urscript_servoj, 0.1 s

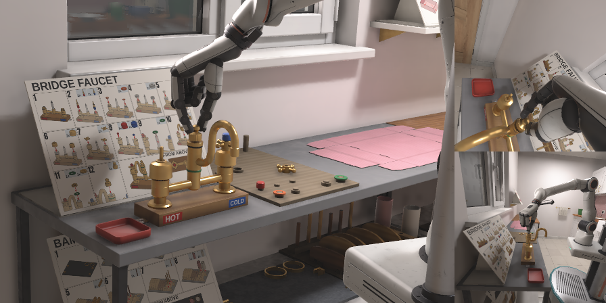R joints -26 9 101 19 51 -69, 541 349 194, -1 1 -100, 45 89 0, 0, tips 10 55 177, 36 78 179, 9 63 100, -14 58 89, -31 58 79. Torso joints 407. Base. Camera -927 921 559, 88 -39 -26, -39 -92 4
servoj([-0.4566, 0.1570, 1.7684, 0.3370, 0.8856, -1.2003])
rq_move(255)
set_thumb([0.010, 0.055, 0.177])
set_index([0.036, 0.078, 0.179])
set_middle([0.009, 0.063, 0.100])
set_ring([-0.014, 0.058, 0.089])
set_little([-0.031, 0.058, 0.079])
set_torso([0.407])
set_base([0.000, 0.000, 0.0000])

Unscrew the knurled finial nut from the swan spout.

servoj([-0.4561, 0.1592, 1.7702, 0.3389, 0.8844, -1.2033])
set_thumb([0.006, 0.051, 0.177])
set_index([0.037, 0.080, 0.178])
set_middle([0.009, 0.063, 0.099])
set_ring([-0.014, 0.058, 0.088])
set_little([-0.030, 0.058, 0.079])
